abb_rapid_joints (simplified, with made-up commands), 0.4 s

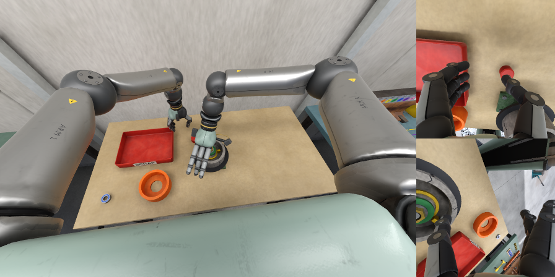R joints 89 25 -100 104 -70 28 13, 373 -14 206, -48 26 -84, -78 30 54, 126, tips 0 -76 145, 23 101 131, 0 74 147, -23 101 131. L joints 91 2 -122 53 -65 18 -125, 648 80 113, 0 2 -100, 0 -100 -2, 60, tips 0 39 145, 23 -38 146, 0 -38 147, -23 -38 146. Torso joints 845. Base. Head -7 56. Camera 128 -10 739, 55 -7 -83, -13 -99 0
T_ROB_R: MoveAbsJ [89.1,24.7,-99.8,103.6,-70.0,28.1,13.1], v10, fine, tool0;
T_ROB_R: g_MoveTo 126.1;
T_ROB_R: Set_thumb [0.0,-75.5,145.0];
T_ROB_R: Set_index [23.0,101.0,130.7];
T_ROB_R: Set_middle [0.0,73.6,146.7];
T_ROB_R: Set_ring [-23.0,101.0,130.7];
T_ROB_L: MoveAbsJ [91.0,2.4,-122.4,53.0,-64.6,18.4,-125.4], v10, fine, tool0;
T_ROB_L: g_MoveTo 60.1;
T_ROB_L: Set_thumb [0.0,39.5,145.0];
T_ROB_L: Set_index [23.0,-37.8,146.4];
T_ROB_L: Set_middle [0.0,-38.4,146.6];
T_ROB_L: Set_ring [-23.0,-38.0,146.1];
Set_torso [845.0];
Set_base [0.0,0.0,0.0];
Set_head [-7.5,56.1];

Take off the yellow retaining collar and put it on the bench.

T_ROB_R: MoveAbsJ [102.0,11.4,-112.8,102.4,-71.1,27.4,10.5], v150, fine, tool0;
T_ROB_R: Set_thumb [0.0,-75.3,145.1];
T_ROB_R: Set_index [23.0,102.9,128.8];
T_ROB_R: Set_ring [-23.0,102.9,128.8];
T_ROB_L: MoveAbsJ [91.0,2.4,-122.4,53.1,-64.6,18.4,-125.4], v10, fine, tool0;
T_ROB_L: g_MoveTo 60.0;
T_ROB_L: Set_thumb [0.0,39.8,145.3];
T_ROB_L: Set_index [23.0,-38.6,147.0];
T_ROB_L: Set_middle [0.0,-38.0,146.6];
T_ROB_L: Set_ring [-23.0,-38.4,145.9];
Set_head [-7.5,56.0];
